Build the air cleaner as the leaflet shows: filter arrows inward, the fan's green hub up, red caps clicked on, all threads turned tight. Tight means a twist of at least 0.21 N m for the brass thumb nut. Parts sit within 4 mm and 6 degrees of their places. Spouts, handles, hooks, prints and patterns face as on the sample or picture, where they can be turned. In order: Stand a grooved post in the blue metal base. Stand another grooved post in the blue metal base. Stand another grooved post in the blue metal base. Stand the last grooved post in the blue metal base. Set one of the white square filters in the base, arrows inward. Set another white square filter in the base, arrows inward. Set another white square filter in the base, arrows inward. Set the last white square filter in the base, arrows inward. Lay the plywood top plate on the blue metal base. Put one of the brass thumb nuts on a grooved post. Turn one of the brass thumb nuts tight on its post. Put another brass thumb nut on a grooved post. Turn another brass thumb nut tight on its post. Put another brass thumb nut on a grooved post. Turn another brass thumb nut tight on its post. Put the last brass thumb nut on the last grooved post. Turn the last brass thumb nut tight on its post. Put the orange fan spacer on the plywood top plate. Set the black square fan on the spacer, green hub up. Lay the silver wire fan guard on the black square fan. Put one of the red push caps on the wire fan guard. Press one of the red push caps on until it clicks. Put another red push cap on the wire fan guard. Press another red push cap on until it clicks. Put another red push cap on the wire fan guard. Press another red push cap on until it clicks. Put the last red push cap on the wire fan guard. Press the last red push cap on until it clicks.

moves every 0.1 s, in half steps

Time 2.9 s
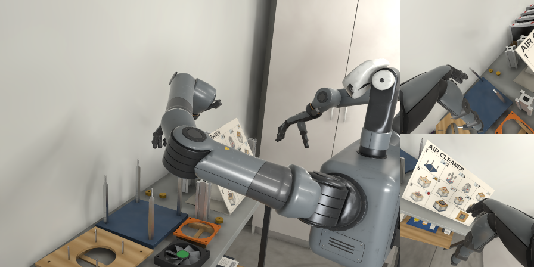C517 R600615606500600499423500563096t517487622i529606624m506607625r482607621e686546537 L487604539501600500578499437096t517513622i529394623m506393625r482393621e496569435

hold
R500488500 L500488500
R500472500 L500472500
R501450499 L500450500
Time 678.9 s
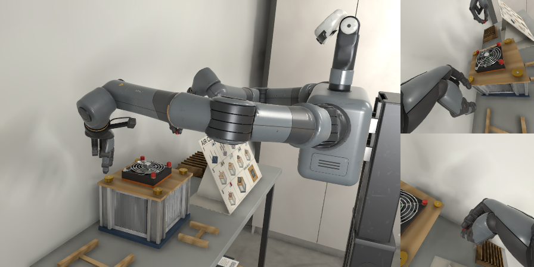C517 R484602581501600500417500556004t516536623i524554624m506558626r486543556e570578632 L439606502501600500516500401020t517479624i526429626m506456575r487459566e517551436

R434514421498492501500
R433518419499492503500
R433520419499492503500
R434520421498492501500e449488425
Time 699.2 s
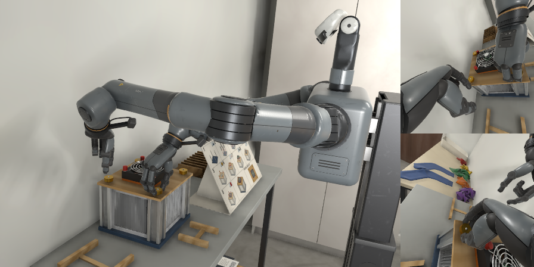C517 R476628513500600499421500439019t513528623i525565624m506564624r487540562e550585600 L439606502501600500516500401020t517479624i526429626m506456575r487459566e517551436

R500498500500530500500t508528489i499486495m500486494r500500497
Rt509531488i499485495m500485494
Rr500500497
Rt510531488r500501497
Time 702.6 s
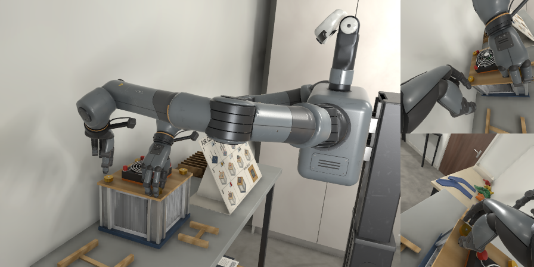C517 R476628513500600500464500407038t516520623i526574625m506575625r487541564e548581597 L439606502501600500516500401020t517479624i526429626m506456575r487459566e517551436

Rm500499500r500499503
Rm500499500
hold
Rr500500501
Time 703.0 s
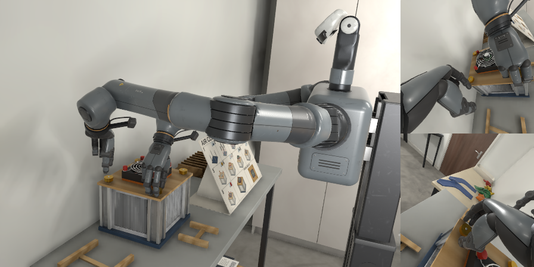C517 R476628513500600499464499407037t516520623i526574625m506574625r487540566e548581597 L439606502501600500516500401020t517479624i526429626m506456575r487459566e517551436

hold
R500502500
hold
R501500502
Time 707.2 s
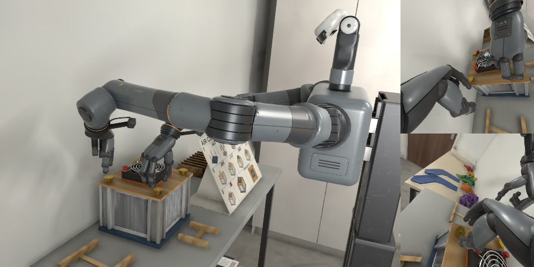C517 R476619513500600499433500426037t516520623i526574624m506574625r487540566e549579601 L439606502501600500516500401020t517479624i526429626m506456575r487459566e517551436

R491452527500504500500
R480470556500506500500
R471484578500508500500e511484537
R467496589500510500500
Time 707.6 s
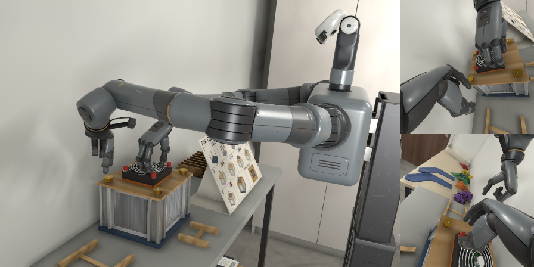C517 R471613526500600500429500429037t516520623i526574624m506574625r487540566e550576606 L439606502501600500516500401020t517479624i526429626m506456575r487459566e517551436

R466500591500512500500
R465500590500512500500
R465500590500510500500
R467500589500510500500
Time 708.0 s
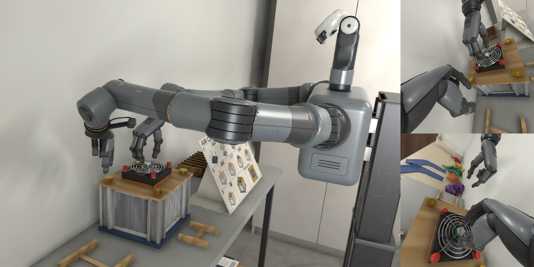C517 R463614545500600499424500435037t516520623i526574624m506574625r487540566e554575613 L439606502501600500516500401020t517479624i526429626m506456575r487459566e517551436

R465500590500510500500
R465500590500510500500
R467500589500510500500
R470502585502510499500
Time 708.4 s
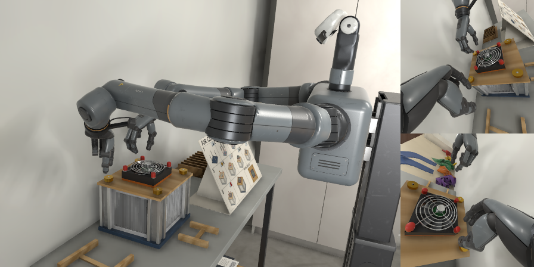C517 R456614565500600499419500441037t516520623i526574624m506574625r487540566e556575617 L439606502501600500516500401020t517479624i526429626m506456575r487459566e517551436

R476518562502508499500
R486534535500506500500
R494542516
R498536505
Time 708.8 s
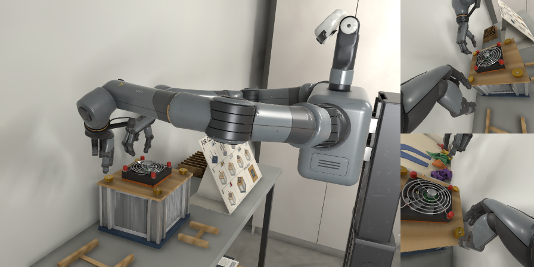C517 R453621572501600499417500444037t516520623i526574624m506574625r487540566e556577617 L439606502501600500516500401020t517479624i526429626m506456575r487459566e517551436

R500520500
hold
hold
R502500499
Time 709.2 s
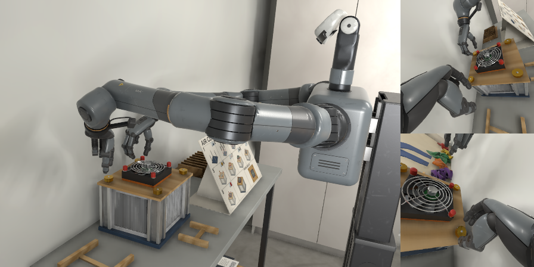C517 R453622572501600499417500444037t516520623i526574624m506574625r487540566e556578616 L439606502501600500516500401020t517479624i526429626m506456575r487459566e517551436

R500502500
R500512500e501496502
R502522499e501500502
R500524500e504510498
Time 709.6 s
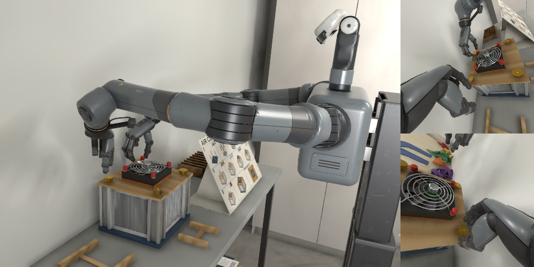C517 R453626572501600499417500444037t516520623i526574624m506574625r487540566e556578617 L439606502501600500516500401020t517479624i526429626m506456575r487459566e517551436

R500522500
R500512500
hold
hold
R502500499t500503500i500498500m500496499
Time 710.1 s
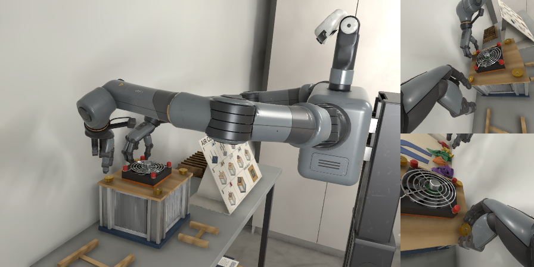C517 R453628572501600499417500444037t516520623i526574624m506574625r487540566e556580616 L439606502501600500516500401020t517479624i526429626m506456575r487459566e517551436

Rt500505500i500496500m500494499
R501500502501502502500m500494500
Rt500504500i500496500m500495500
R500500500500502500500t500504500i500496500m500495500
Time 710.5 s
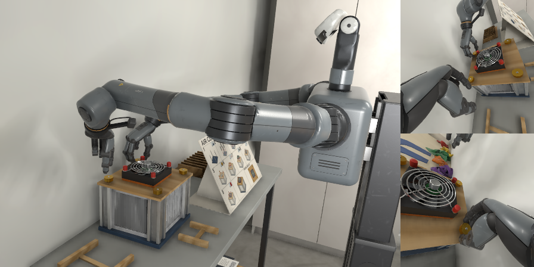C517 R453628572500600500416500445028t516525623i526570624m506568625r487540566e557580617 L439606502501600500516500401020t517479624i526429626m506456575r487459566e517551436

Rt500504500i500496500m500495500
R500500500500502500500t500504500i500496500m500499500
Rt500499500i500498500m500501500
R502500499500502500500t501512497i500496499m500494498r500500499
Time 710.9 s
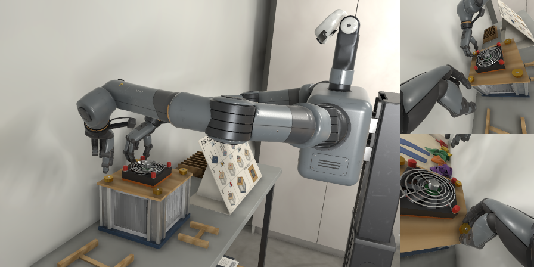C517 R453628572500600499416500446024t516525624i525567625m506566625r487540566e557580616 L439606502501600500516500401020t517479624i526429626m506456575r487459566e517551436

R500500500500506500500t503524492i499490497m500488495r500500497
R500500500500526500500t503524492m500487495
R500498500500548500500t503523492i499489497r500500497
R500498500500562500500r500500497
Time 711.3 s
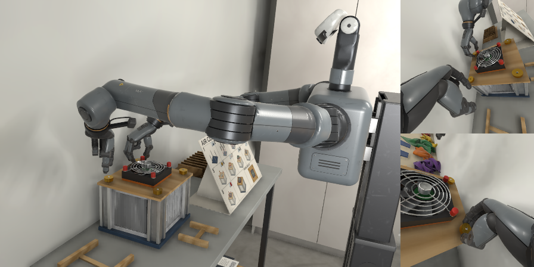C517 R453628572500600500405500469020t514529623i525566624m506564624r487540563e558581618 L439606502501600500516500401020t517479624i526429626m506456575r487459566e517551436

R500498500500564500500t506525491i499487496m500487495
R500498496500542500500t507528489i499485495m500487494r500500497
Rt509531488i499484495m500485494r500500497
Rt511531488i499485495m500485493
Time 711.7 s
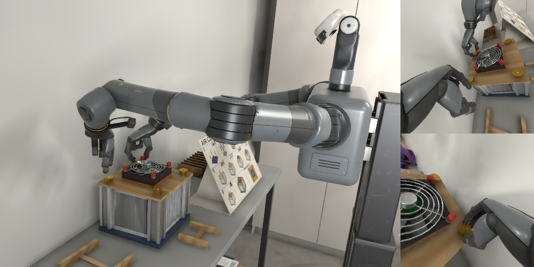C517 R453628572500600500400500493018t511529622i525564624m506563624r487540559e558582617 L439606502501600500516500401020t517479624i526429626m506456575r487459566e517551436

Rt512531488r500501498
Rt510524492i499489496m500489495
Rt503508498i500496499m500496499r500500501
Rt500499500i500501500m500501500
Rt500499500i500501500m500501500
Rt500499500i500502500m500502500
Rt501499500i500502500m500502500
Rt502494500i501506500m500506500r500500501
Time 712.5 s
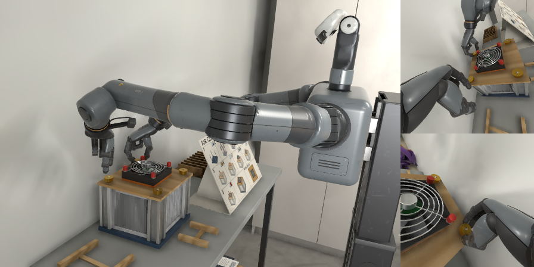C517 R453628572500600500400500493023t510526623i525567624m506566624r487541559e558582617 L439606502501600500516500401020t517479624i526429626m506456575r487459566e517551436

Rt505492500i501507500m500509499r500500504
Rt505493500i500505500m500507500r500500505
Rt504497500m500503500r500500505
Rt502500501
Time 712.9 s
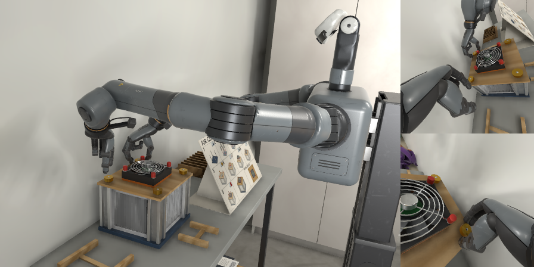C517 R453628572500600500400500493038t515519623i526573624m506574624r487540564e558582616 L439606502501600500516500401020t517479624i526429626m506456575r487459566e517551436

R501500502r500500502
hold
Rt501501500r500500501
hold
Rt501503500i500499500m500498500
Rt500505500i500496500m500496500
R500500500500502500500m500496500
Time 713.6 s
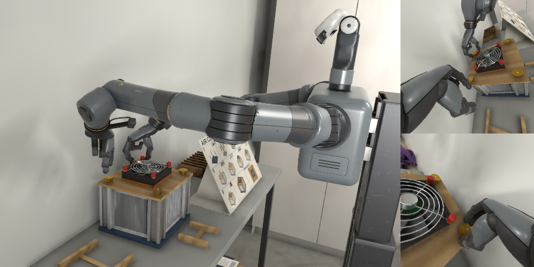C517 R453628572500600500400500493035t517521624i526573624m506573624r487540566e558582617 L439606502501600500516500401020t517479624i526429626m506456575r487459566e517551436

Rt500505500i500496500m500496500
R500500500500502500500t500504500i500496500m500496500
R500500500500502500500t500499500m500496500
R500500500500502500500i500496500m500496500
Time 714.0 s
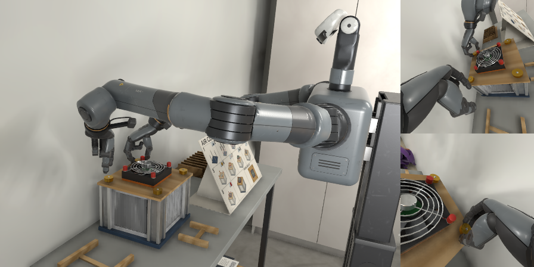C517 R453628572500600500400500494026t517525624i525568624m506567624r487540566e558582616 L439606502501600500516500401020t517479624i526429626m506456575r487459566e517551436

R500500500500502500500i500496500m500496500
R500500500500502500500m500501500
R502500499500502500500t501513497i500496499m500496498r500500499
R503500501500504500500t503526493i499491497m500490496r500500497
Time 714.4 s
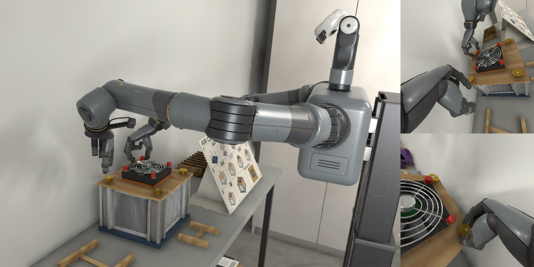C517 R453628572500600499400500496024t517524624i525565625m506565624r487540566e557583616 L439606502501600500516500401020t517479624i526429626m506456575r487459566e517551436

R503500501500516500500t503527491i499489496m500489495
R500498500500528500500t502522493m500490496r500500497
R498498501500538500500t502522493m500488495r500500497
R499498503500540500500t504525492i499488496m500486495
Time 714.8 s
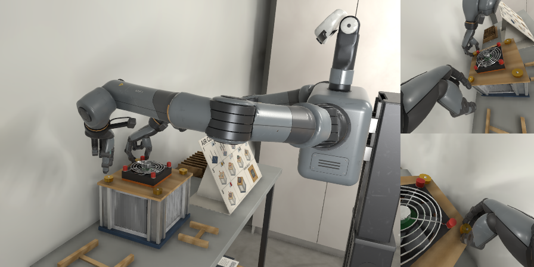C517 R453628572500600499401500515020t514528623i525564624m506565624r487541563e556584614 L439606502501600500516500401020t517479624i526429626m506456575r487459566e517551436

R501498502502526499500t506528490i499487496m500484494r500500497e492494488
Rt508531488i499486496m500483493r500500497
Rt509531488
Rm500482492r500501497
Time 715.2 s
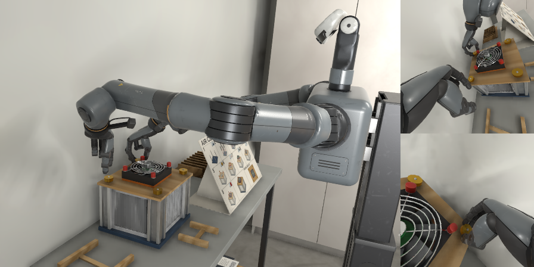C517 R453628571500600500403501526019t513528623i525562624m506566624r487541559e555583612 L439606502501600500516500401020t517479624i526429626m506456575r487459566e517551436

Rt507524492i499490496m500486494r500501499
Rt502508499i500497499m500495499r500500501
Rt499499500i500501500m500501500
Rt500499500i500501500m500501500
Rt500499500i500502500m500502500
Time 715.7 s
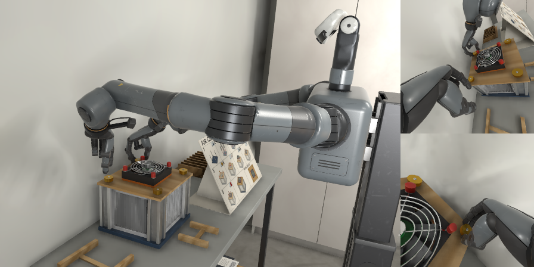C517 R453628572500600500403501526024t513526623i525565624m506568625r487541559e555583612 L439606502501600500516500401020t517479624i526429626m506456575r487459566e517551436

R502500504t500498500i500502500m500502500
Rt501495500i501506500m500505500r500500501
Rt503493500i501508500m500505500r500499504
Rt503495500i501509500r500499505
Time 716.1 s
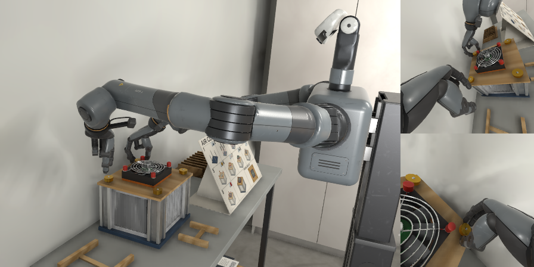C517 R453628572501600500403501526033t514522623i526570624m506572625r487541561e555583612 L439606502501600500516500401020t517479624i526429626m506456575r487459566e517551436

Rt503498500i500504500r500500505
Rr500500504
Ri500499500
hold
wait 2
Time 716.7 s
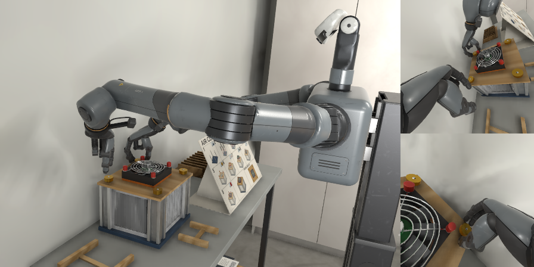C517 R453628572501600500403501526037t516519623i526574624m506573625r487540567e555583612 L439606502501600500516500401020t517479624i526429626m506456575r487459566e517551436

hold
Lt500504500i500495500m500500504
Lt500514501i502483501m500497520
Lt500525500i502474500m500477541
Lt500529498i503474498m500445544
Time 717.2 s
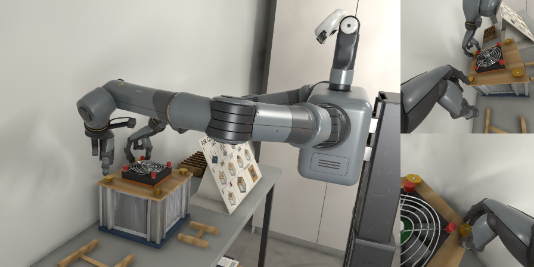C517 R453628572501600500403501526037t516519623i526574624m506573625r487540567e555583612 L439606502501600500516500401041t517491625i527414627m506454596r487459566e517551436

Lt500522497m500446529
Li501490498m500463511
Li501494499m500480500
hold
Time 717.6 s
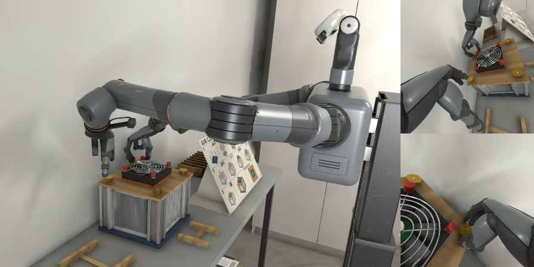C517 R453628572501600500403501526037t516519623i526574624m506573625r487540567e555583612 L439606502501600500516500401096t516512622i529394623m506397625r487459566e517551436

hold
R501480502 L501500502500498500500t500491502i500502501m500502500
R504462505 L500500504500496500500t500485502i499507501m500509500
R521456525 L500500509500494500500t500483502i499512501m500512500
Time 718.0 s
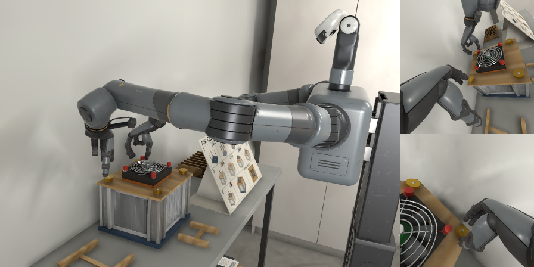C517 R454623573501600500403501526037t516520623i526574624m506573625r487540567e555581613 L439606503501600500518500402086t517502624i528400625m506399625r487459566e517551436

R541458549 L498500514500490500500t500488500i499512500m500511500
R554460567 L499502521500486500500t500490500i499510500m500512500
R560462576498500501500e557486573 L499502525500484500500t500489500i499510500m500512500
R563464576 L499502525500484500500t500490500i499511500m500512500
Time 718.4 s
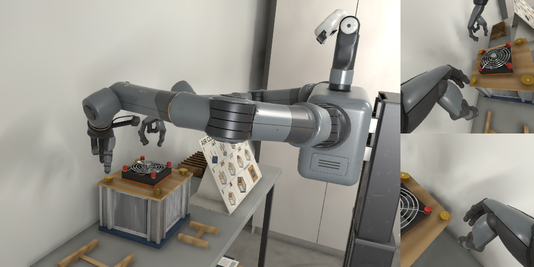C517 R464615585500600500403500526037t516520623i526574624m506573625r487540567e565579627 L439607506501600500526500404062t517490624i527412625m506412625r487459566e517550436

R561464573 L497502526500482500500t500494500i499510500m500512500
R556468566 L498504528500478500500i499511500m500511500
R549470561 L496504529501478502500t500498500i500505500m500505500
R538476546 L495504531501478502500t500498500i500504500m500504500
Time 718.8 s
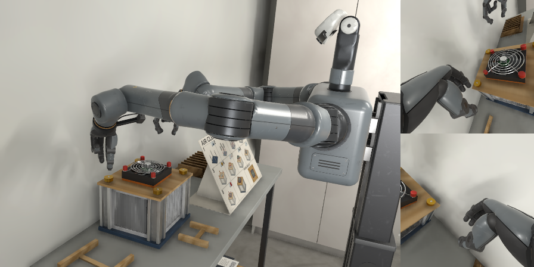C517 R477607601499600499403500526037t516520623i526574624m506573625r487540567e578577639 L437608513501600500543500410043t517484624i526425625m506425625r487459566e516549437

R526486532 L496504533500478500500t500497500
R512494516 L497506530500478500500t500499500i500502500
L496506529500478500500t500493499i500505499m500504499r500500499
L495506527500478500500t500498500i500501500m500501500r500501500
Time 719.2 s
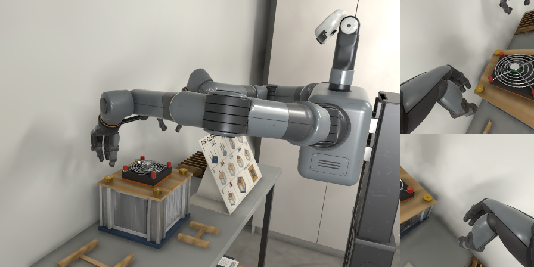C517 R479606604500600499403500526037t516520623i526574624m506573625r487540567e582576641 L437609520502600500558499418035t517480624i526428625m506428624r487459566e515549440

L495504527500480500500m500499500
R500498500 L496502524501482502500t500501500i500498500r500500501
L498504523499484503500
L499502521500486500500e495492513
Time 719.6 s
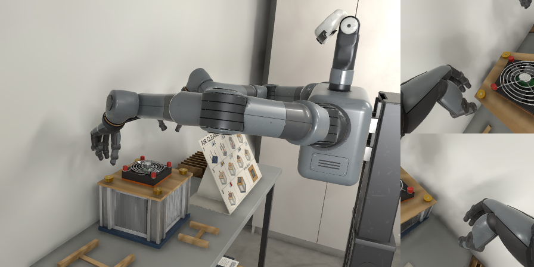C517 R479606604500600499403500526037t516520623i526574624m506573625r487540567e582576641 L436610525501600500568499427037t517480624i526427625m506426625r487460567e513548443

L498502514500488500500
L497500508500492500500
L501502506500496500500
L499500503
